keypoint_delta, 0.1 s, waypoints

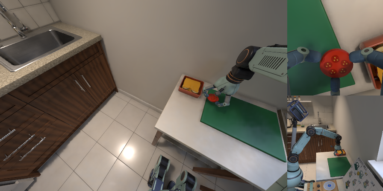R 392 454 296, 0 100 -2, -12 2 99, 52, tips 0 -34 134, 29 17 134, -30 18 134. Base. Camera 514, 0 82 57, 100 0 0

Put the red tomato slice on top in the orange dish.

R450501587501501518505499489t500502500i499498500m502499499 B500500500
